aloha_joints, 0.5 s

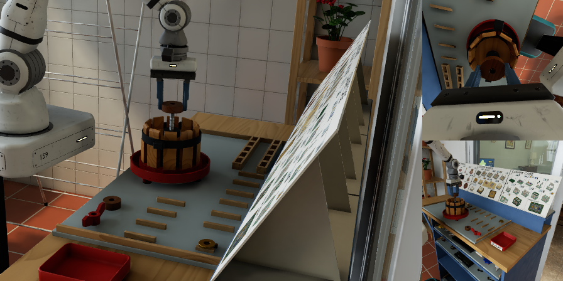R joints -18 10 123 0 46 -95, 448 128 207, 1 0 -100, -92 -40 -1, 51. Torso joints 549. Base. Camera 1110 -1098 604, -39 86 -33, 90 43 6
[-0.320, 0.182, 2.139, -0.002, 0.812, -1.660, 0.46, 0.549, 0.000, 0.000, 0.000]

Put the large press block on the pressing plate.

[-0.319, 0.236, 2.172, -0.002, 0.724, -1.660, 0.37, 0.549, 0.000, 0.000, 0.000]
